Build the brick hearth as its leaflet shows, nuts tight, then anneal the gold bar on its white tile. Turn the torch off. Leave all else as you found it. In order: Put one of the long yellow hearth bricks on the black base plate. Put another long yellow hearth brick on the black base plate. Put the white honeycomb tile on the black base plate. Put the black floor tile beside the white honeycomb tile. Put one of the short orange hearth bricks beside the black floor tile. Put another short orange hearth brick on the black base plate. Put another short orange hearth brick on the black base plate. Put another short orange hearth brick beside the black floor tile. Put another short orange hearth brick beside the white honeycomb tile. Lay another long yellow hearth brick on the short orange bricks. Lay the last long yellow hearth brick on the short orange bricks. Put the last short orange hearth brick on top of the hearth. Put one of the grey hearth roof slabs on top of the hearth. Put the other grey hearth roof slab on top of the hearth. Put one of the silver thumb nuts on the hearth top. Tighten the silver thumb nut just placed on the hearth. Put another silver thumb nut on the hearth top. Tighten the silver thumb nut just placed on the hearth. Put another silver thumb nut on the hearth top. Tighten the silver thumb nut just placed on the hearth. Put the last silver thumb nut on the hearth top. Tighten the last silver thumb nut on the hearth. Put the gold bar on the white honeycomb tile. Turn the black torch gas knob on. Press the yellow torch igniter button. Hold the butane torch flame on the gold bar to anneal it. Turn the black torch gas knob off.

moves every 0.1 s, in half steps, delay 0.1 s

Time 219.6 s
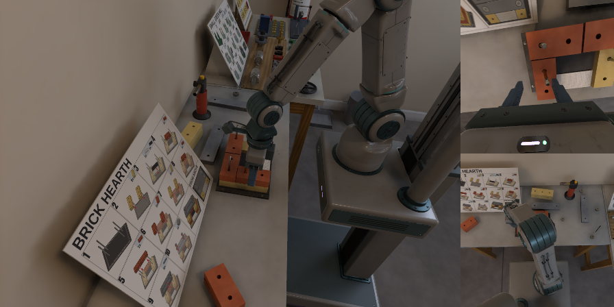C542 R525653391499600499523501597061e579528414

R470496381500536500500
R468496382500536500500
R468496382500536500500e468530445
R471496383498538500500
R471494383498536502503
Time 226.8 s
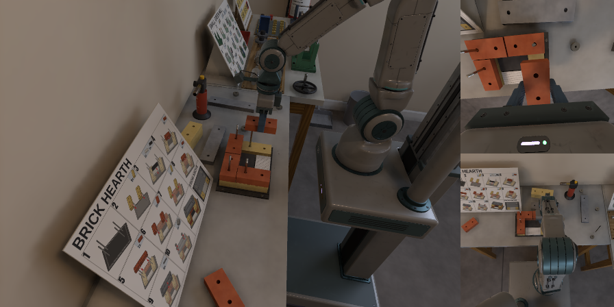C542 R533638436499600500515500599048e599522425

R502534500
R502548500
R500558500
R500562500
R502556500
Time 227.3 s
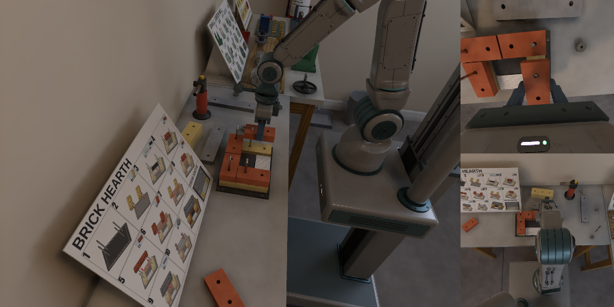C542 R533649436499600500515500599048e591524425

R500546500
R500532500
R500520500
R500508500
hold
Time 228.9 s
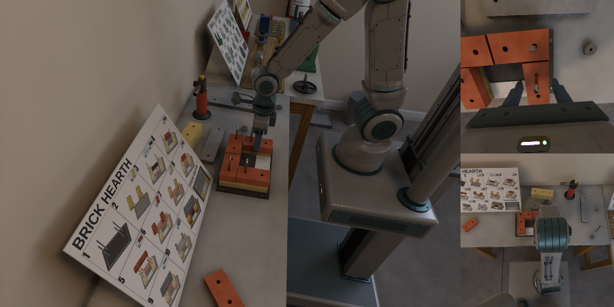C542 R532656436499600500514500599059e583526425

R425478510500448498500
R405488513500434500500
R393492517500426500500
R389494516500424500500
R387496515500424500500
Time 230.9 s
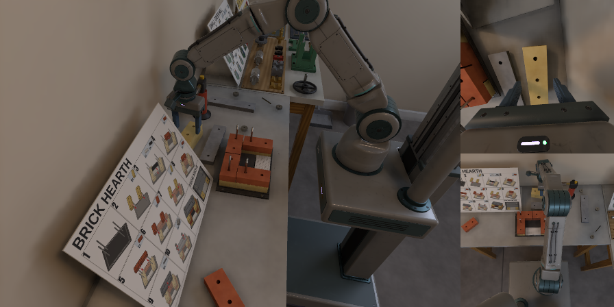C542 R472653443500600500405500530066e549549439

R500534502
R500530500
R500528500
R500518500
hold
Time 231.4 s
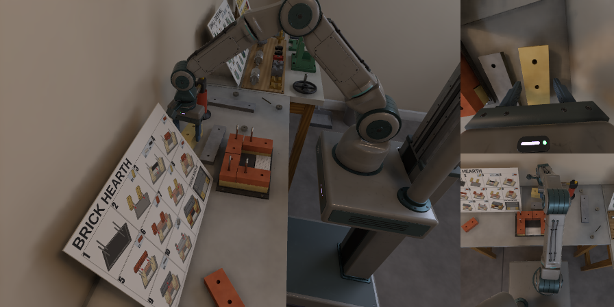C542 R472661443500600500405500530066e546553440

hold
R500500500500500500460
R500500500500500500460
R500500500500500500460
R500500500500500500490
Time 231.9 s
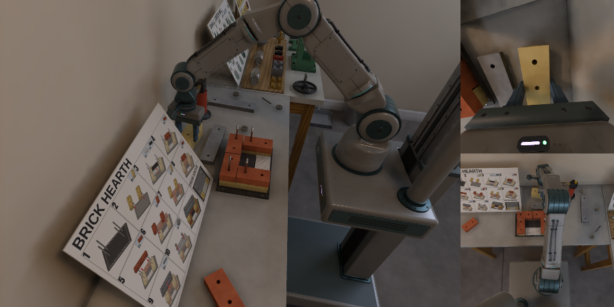C542 R472662443500600500405500530049e545553440

R500500500500500500490
R500500500500500500490
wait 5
R502482500
R506460499
R518428497
R534412496500504500500
R548416493500524500500
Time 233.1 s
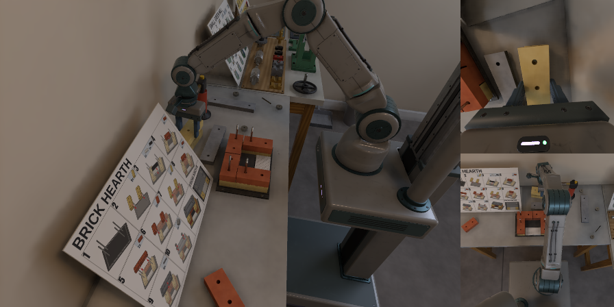C542 R474655443500600500405500530049e549549440

R557436492500548500500
R568452492500566500500
R577458490500574500500
R591458487500578500500
R601460486500578500500
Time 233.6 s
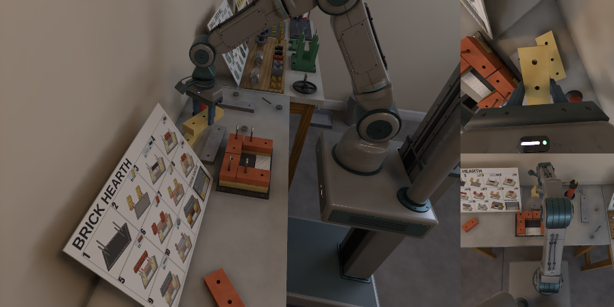C542 R488639441499600500425500566049e565536434

R603460485500578500500
R601460486498578498500
R587468488498578498500
R575480490500576498500
R570498491500560498500
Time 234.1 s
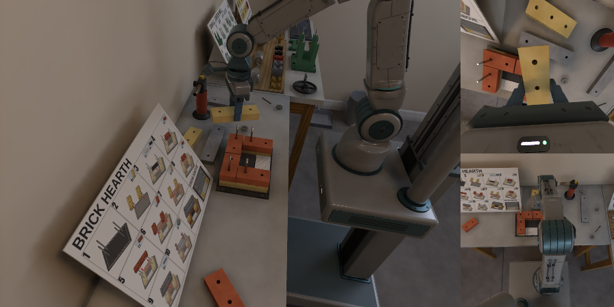C542 R513630438499600499483500599049e588525427

R565514490500540500500
R548530493500520500500
R526536497500508500500
R508526501
R502510502
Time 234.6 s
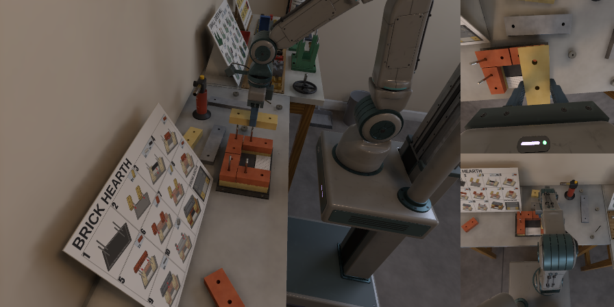C542 R526634436499600500515500599049e596523426

hold
hold
hold
R498502500
R498506498
R498512498
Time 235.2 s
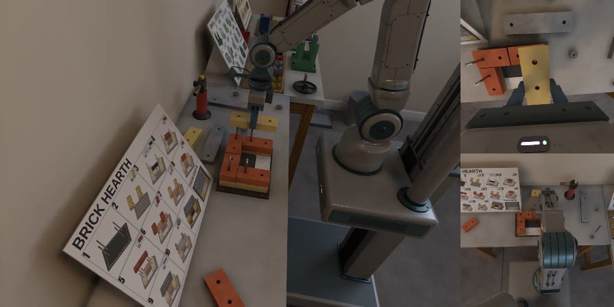C542 R526636436499600500515500599049e595523426

R500514500
R500516500
R500520502
R500534500
R502548502
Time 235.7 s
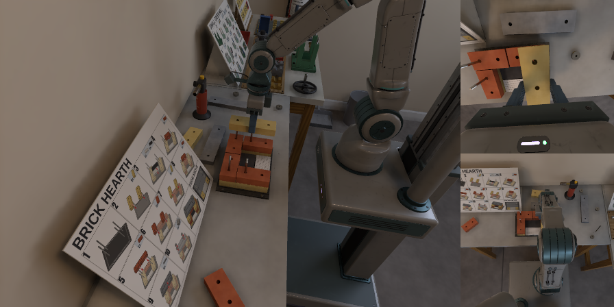C542 R526641436499600500515501599049e592524426

R500552502
R500546502
R500532500
R502520500
hold
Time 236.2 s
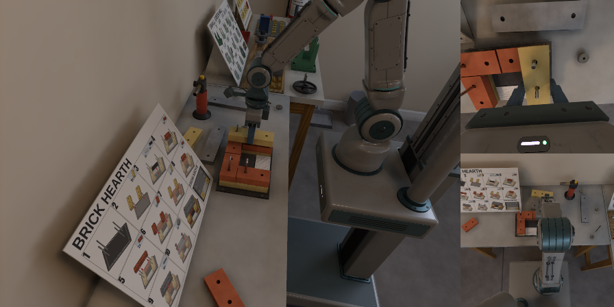C542 R526652437500600500515501599049e583526428

hold
R500498500
hold
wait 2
R500500500500500500510
hold
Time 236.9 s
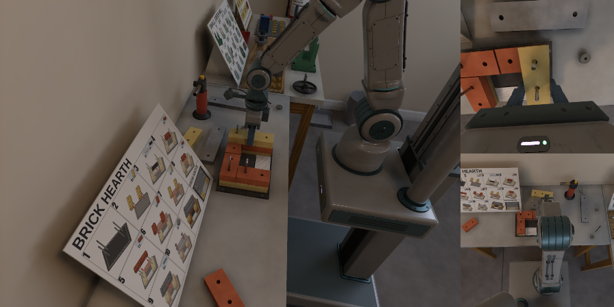C542 R526653437500600500515501599054e582527428

hold
hold
R498484500
R490466502
R469454506500506502500
R448456507502518500503
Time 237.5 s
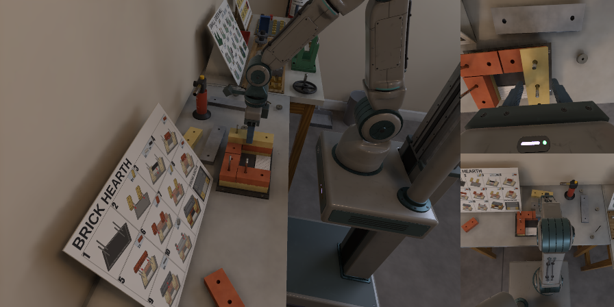C542 R525649437500600500516501599059e584526427

R443470508500540500500
R448486505500562500500
R448498507500574500500
R438502507500576500500
R426506509500576500500
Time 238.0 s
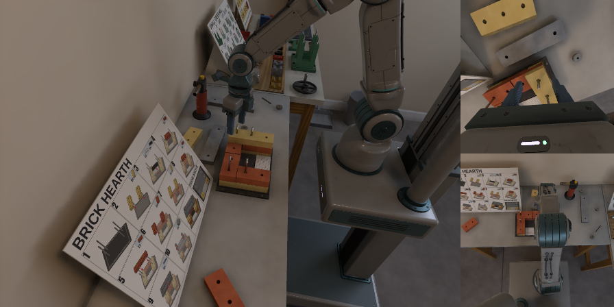C542 R511644438500600500557500582062e579528426

R421508510500576500503
R419510511500576500500
R419510511500576502500
R423508510500576502500
R430508509500576502500
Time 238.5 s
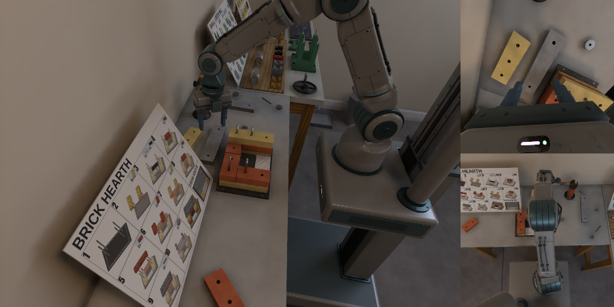C542 R491646441500600500596500529065e563536424

R440510507500576502500
R450514507500572502503
R448526505500554500500
R443542508500532500500
R454550506
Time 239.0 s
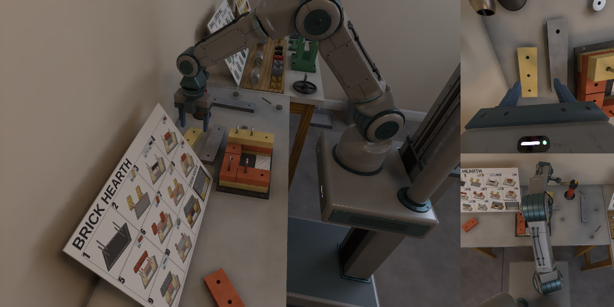C542 R477651442500600500596500473068e551546420

R476544504500504502500
R494524501
hold
hold
hold
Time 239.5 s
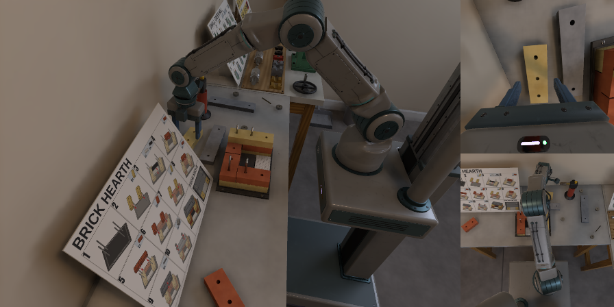C542 R472658443499600500595500470068e544553420

R500514500
R500530502500502500500
R502538502
R500536502500502500500
R502532500
R500530500
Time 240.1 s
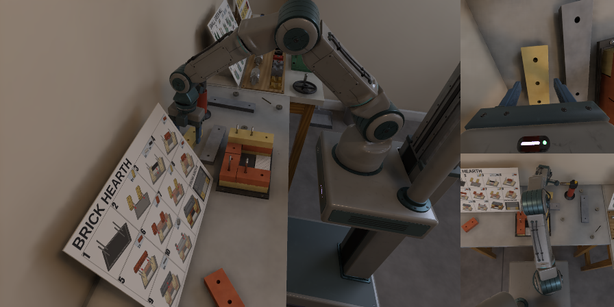C542 R472664443500600500595500468068e541555420

R500518498
hold
hold
R500498500500500500460
R500500500500500500460
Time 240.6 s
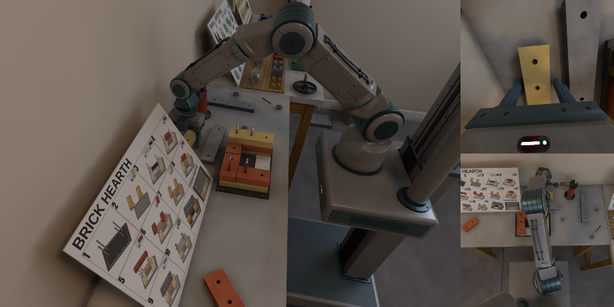C542 R472668443500600500595500468068e540557420

R500500500500500500460
R500500500500500500490
R500500500500500500490
R500500500500500500490
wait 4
R500482500
R500460500
R500426502
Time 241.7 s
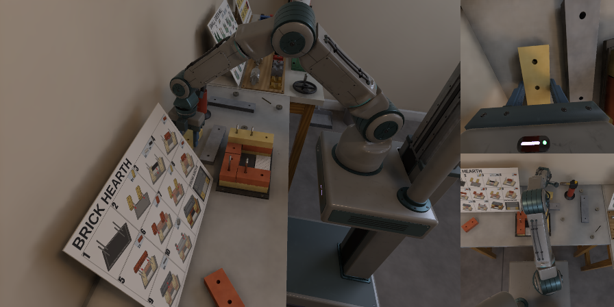C542 R472667443500600500595500468049e540557420

R502402500
R502386500
R507388495500498500500
R521410482500480500500
R538438465500460500500
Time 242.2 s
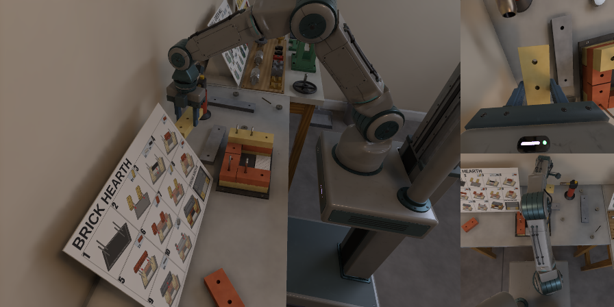C542 R473642443499600500595501470049e549547420

R557464447500440500500
R568480439500430498500
R573490434500424498500
R573492432500422498500
R573492432500422500500
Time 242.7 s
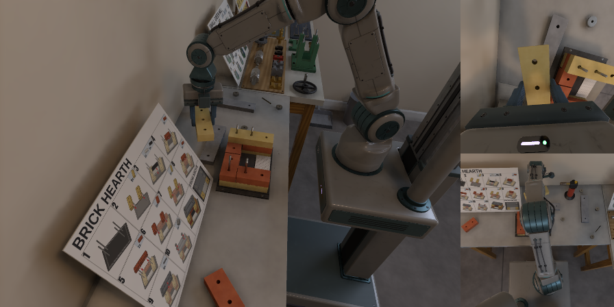C542 R488636429499600500597501525049e564536418

R575490433500424500500
R575490433500424500500
R573490432500424498500
R573492432500424498500
R571492434500426498500
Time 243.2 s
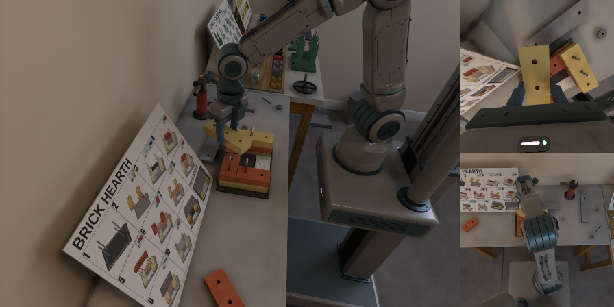C542 R507634412499600500560500580049e580528418

R559494447500430500500
R545500459500440500500
R531512472500462500500
R524518477
R514514487
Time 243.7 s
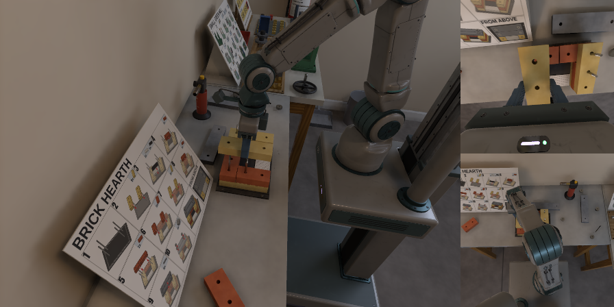C542 R520635401499600500515500599049e590524417

hold
R500500500
hold
hold
R500502500
R500508502
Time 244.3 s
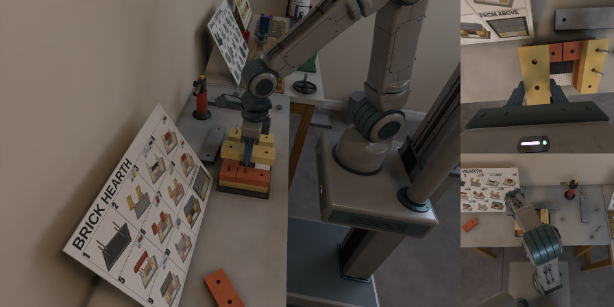C542 R521636399499600500515500599049e590524417

R500514502
R500514500
R500516500
R500520500
R500534500
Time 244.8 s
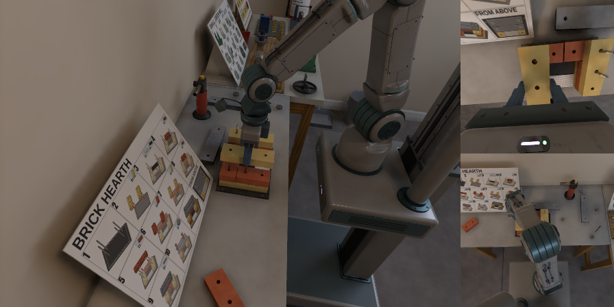C542 R521640399499600500515500599049e587525416

R500546498
R500552498
R500546500
R500532500
R502520500
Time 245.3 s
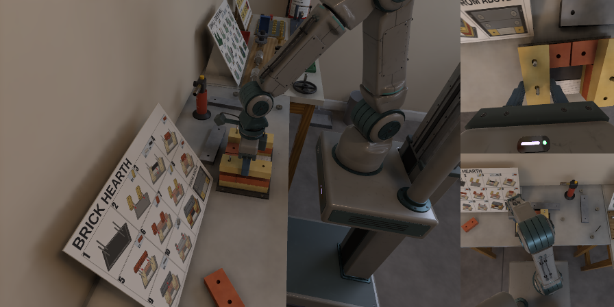C542 R520650399499600500515500599049e580528414

R502508500
hold
hold
R500498500500500500500
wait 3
R500500500500500500510
hold
